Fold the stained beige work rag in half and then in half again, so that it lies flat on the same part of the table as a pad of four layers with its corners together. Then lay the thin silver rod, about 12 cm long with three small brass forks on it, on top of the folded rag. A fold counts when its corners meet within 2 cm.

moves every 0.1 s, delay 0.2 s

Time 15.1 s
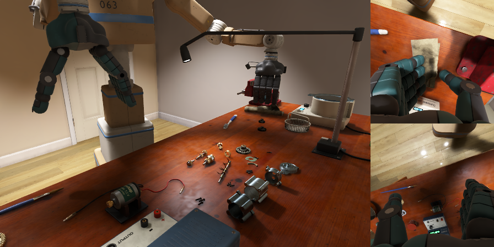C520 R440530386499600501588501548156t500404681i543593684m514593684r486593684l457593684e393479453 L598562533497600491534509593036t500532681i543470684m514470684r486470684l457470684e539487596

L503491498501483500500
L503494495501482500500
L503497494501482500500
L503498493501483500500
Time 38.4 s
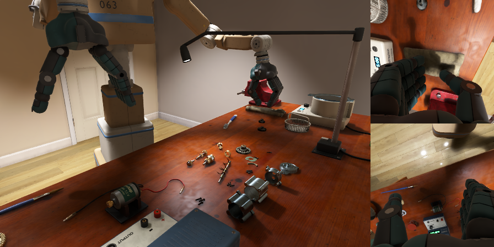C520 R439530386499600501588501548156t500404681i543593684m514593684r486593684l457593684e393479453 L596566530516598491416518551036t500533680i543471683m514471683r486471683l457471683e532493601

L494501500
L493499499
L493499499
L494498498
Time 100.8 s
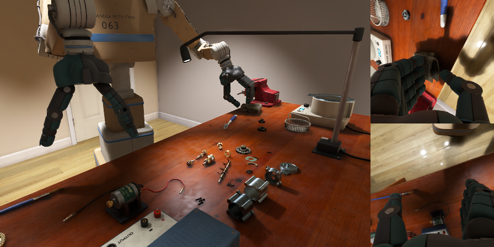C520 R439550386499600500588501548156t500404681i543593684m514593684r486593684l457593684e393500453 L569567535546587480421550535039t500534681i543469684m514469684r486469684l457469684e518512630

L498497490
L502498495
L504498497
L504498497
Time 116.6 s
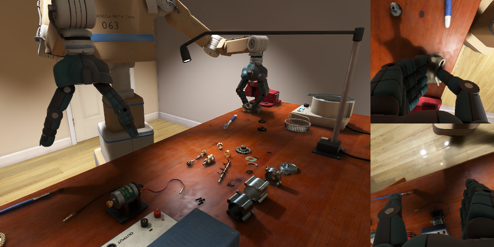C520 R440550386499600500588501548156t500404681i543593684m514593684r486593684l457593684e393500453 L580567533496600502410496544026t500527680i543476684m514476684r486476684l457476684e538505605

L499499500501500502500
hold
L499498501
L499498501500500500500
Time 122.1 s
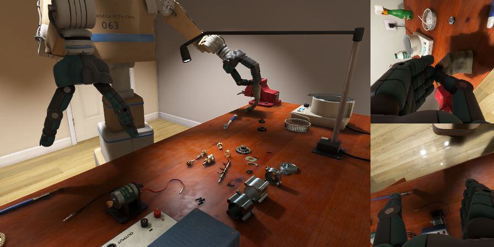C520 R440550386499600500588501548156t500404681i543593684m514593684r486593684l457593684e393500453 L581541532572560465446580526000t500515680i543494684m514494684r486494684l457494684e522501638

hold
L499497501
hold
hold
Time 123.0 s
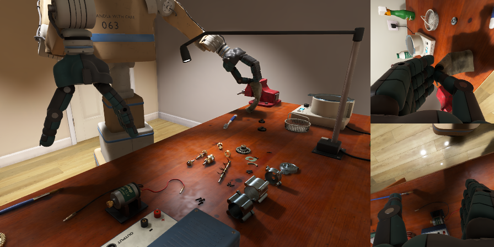C520 R440550386499600500588501548156t500404681i543593684m514593684r486593684l457593684e393500453 L581539531573559465447581525000t500515680i543494684m514494684r486494684l457494684e523499638

L505513498
L505516498
L503517498501501500500
L502516498
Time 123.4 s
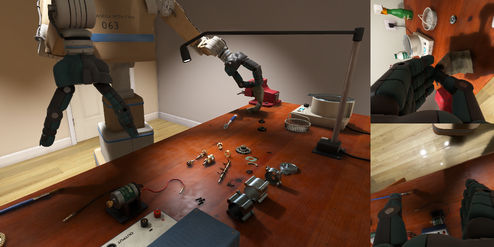C520 R440550386499600500588501548156t500404681i543593684m514593684r486593684l457593684e393500453 L583545530573559465447581525000t500515680i543494684m514494684r486494684l457494684e520504636

L502515499
L501512500
L500507501
L499503501
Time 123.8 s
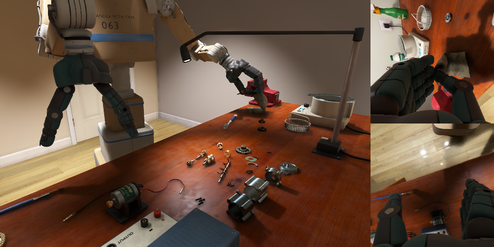C520 R440550386499600500588501548156t500404681i543593684m514593684r486593684l457593684e393500453 L585553529572559465447581526000t500515680i543494684m514494684r486494684l457494684e514512633

L499501500
hold
hold
hold
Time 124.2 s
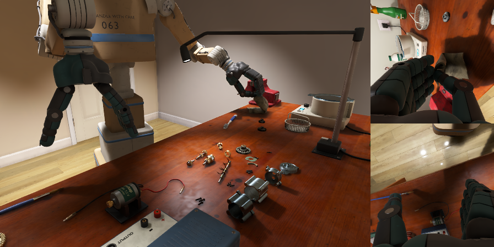C520 R440550386499600500588501548156t500404681i543593684m514593684r486593684l457593684e393500453 L585555529572559465447581526000t500515680i543494684m514494684r486494684l457494684e512515632

L501497500
L503497499501499502500
L507498497502499505500
L512498495503499507500
L517499494504498509500
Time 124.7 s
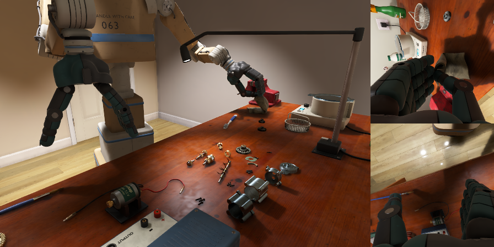C520 R440550387499600500588501548156t500404681i543593684m514593684r486593684l457593684e393500453 L586555528571561466445579527000t500515680i543494684m514494684r486494684l457494684e514514631

L519499493505498511500
L521500493506499513500
L521502493506499513500
L520504492506498513500
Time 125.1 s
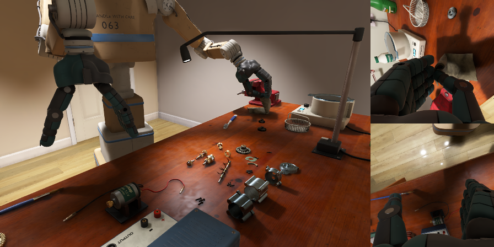C520 R440550386499600500588501548156t500404681i543593684m514593684r486593684l457593684e393500453 L596556525560576473431566531000t500515680i543494684m514494684r486494684l457494684e529507622

L518506493505499512500
L515506494504499510500
L513506495503499508500
L509504496502500505500
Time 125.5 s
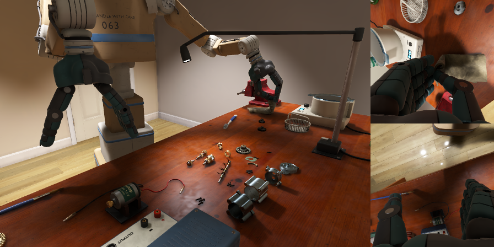C520 R440550386499600500588501548156t500404681i543593684m514593684r486593684l457593684e393500453 L604559522547586480421551534000t500515680i543494684m514494684r486494684l457494684e535505612

L507502498502500503500
L503500499
L501499499
hold
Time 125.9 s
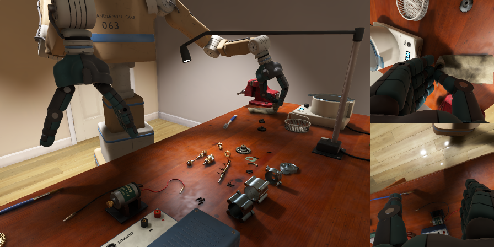C520 R440550386499600500588501548156t500404681i543593684m514593684r486593684l457593684e392500453 L608562520539590483417543535000t500515680i543494684m514494684r486494684l457494684e538506603

hold
hold
L500498501501500502500
L502497500502499505500
L505496498503499508500
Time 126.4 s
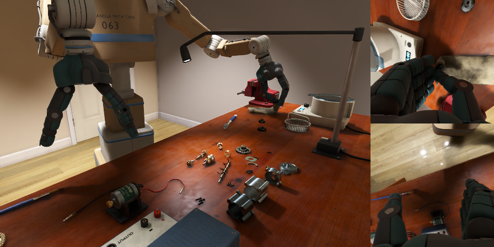C520 R440550386499600500588501548156t500404681i543593684m514593684r486593684l457593684e393500453 L609562520539590484417543535000t500515680i543494684m514494684r486494684l457494684e538506602

L506497498504499510500
L505497499503499508500
L502497500502499506500
hold
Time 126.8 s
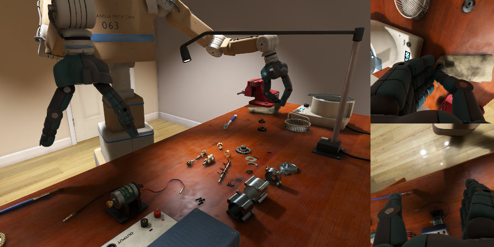C520 R440550386499600500588501548156t500404681i543593684m514593684r486593684l457593684e393500453 L611562520529595488412531536000t500515680i543494684m514494684r486494684l457495684e541504595

hold
hold
hold
L499496500501500501500
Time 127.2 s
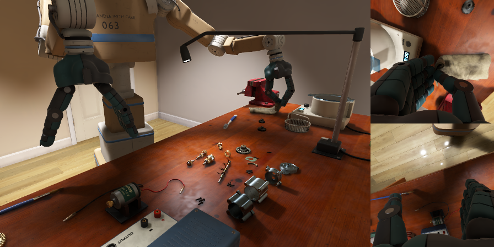C520 R440550387499600500588501548156t500404681i543593684m514593684r486593684l457593684e392500453 L612562520524597490410526536000t500516680i543494684m514494684r486494684l457495684e543503592

L498494500502500503500
L498491500502500505500
L497489501503500507500
L497485501504499509500
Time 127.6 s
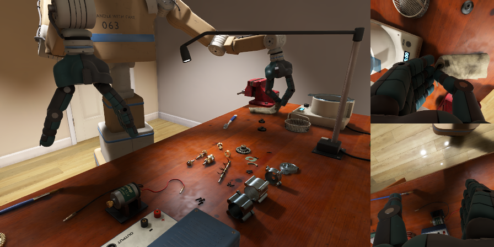C520 R440550386499600500588501548156t500404681i543593684m514593684r486593684l457593684e393500453 L612561520522597491410523536000t500516680i543494684m514494684r486494684l457495684e543502590

L496482501505499512500
L495481501506500513500
L493481501505500513500
L491481502505500512500
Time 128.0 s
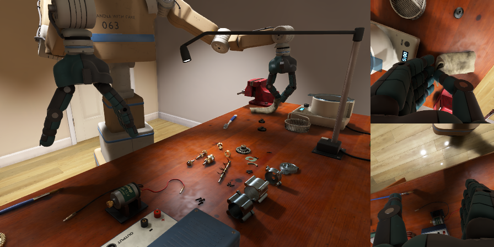C520 R440550386499600500588501548156t500404681i543593684m514593684r486593684l457593684e392500453 L611556520507600497407508536000t500516680i543495684m514494684r486494684l457495684e547497582

L491482504505500510500
L492485503504499508500
L493488503503499507500
L494491502502500505500
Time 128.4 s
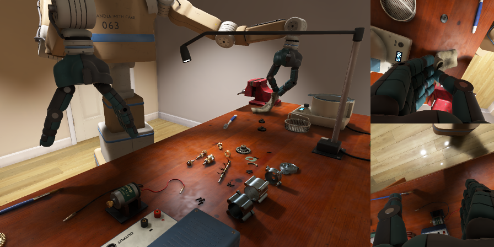C520 R440550386499600500588501548156t500404681i543593684m514593684r486593684l457593684e392500453 L607548521487599505408486536000t500516680i543495684m514495684r486495684l457495684e550489569

L495494501
L496496501501500501500
L498497502
hold
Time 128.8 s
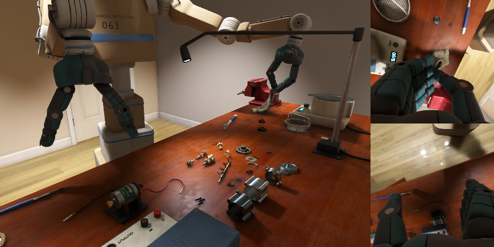C520 R440550386499600500588501548156t500404681i543593684m514593684r486593684l457593684e392500453 L606546521481598507409480535000t500516680i543495684m514495684r486495684l457495684e551486566

hold
hold
L496496502500500499500
L494493503499501498500
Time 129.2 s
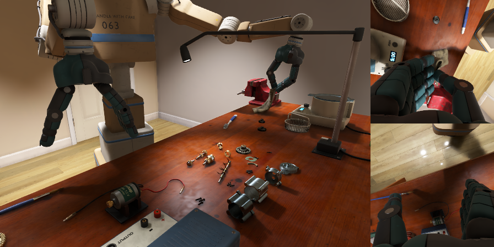C520 R440550386499600500588501548156t500404681i543593684m514593684r486593684l457593684e392500453 L606546521480598508409479535000t500516680i543495684m514495684r486495684l457495684e551486565

L491490504498501497500
L487487506498501497500
L485484507498502496500
L482481507498502495500
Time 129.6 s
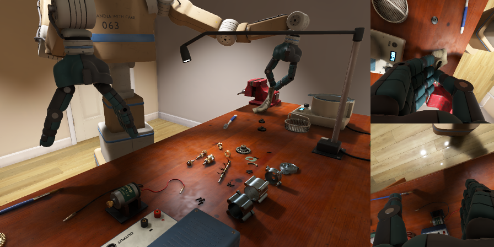C520 R440550386499600501588501548156t500404681i543593684m514593684r486593684l457593684e392500453 L604543522484598507409482537000t500516680i543495684m514495684r486495684l457495684e551488570

L480480508497502495500
L479481509497503496500
L478483509497503496500
L477485510498503497500
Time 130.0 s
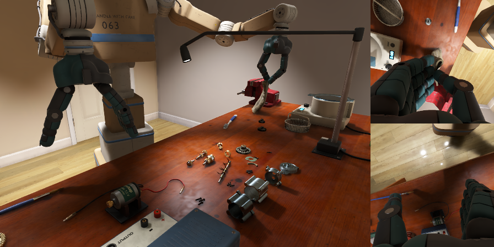C520 R440550386499600501588501548156t500404681i543593684m514593684r486593684l457593684e392500453 L596536525492600504409491541000t500516680i543495684m514495684r486495684l457495684e551489585

L477488510498502498500
L476490510498502498500
L476491511498502498500
L478493511499501499500
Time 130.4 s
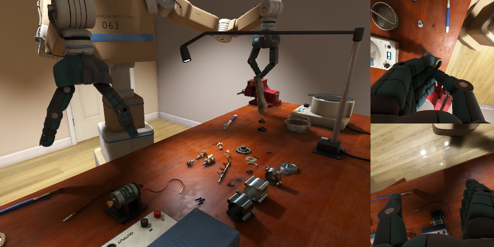C520 R440550386499600501588501548156t500404681i543593684m514593684r486593684l457593684e393500453 L585531529499600501411499545000t500516680i543495684m514495684r486495684l457495684e550484602

L481495509499501500500
L485496507
L490497505
L493497504
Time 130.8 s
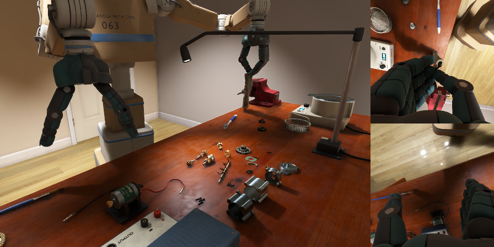C520 R440550386499600501588501548156t500404681i543593684m514593684r486593684l457593684e393500453 L577529532501600500412501547000t500516680i543495684m514495684r486494684l457495684e550479610

hold
hold
hold
hold
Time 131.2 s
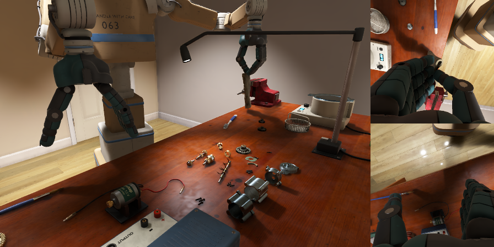C520 R440550386499600500588501548156t500404681i543593684m514593684r486593684l457593684e393500453 L575529533500600500412500547000t500516680i543495684m514495684r486494684l457495684e550476612

hold
hold
hold
hold
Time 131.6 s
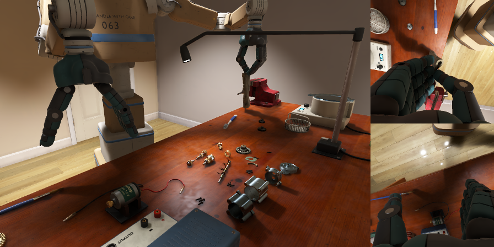C520 R440550386499600501588501548156t500404681i543593684m514593684r486593684l457593684e393500453 L575529533500600500412500547000t500516680i543495684m514495684r486494684l457495684e550476612

hold
hold
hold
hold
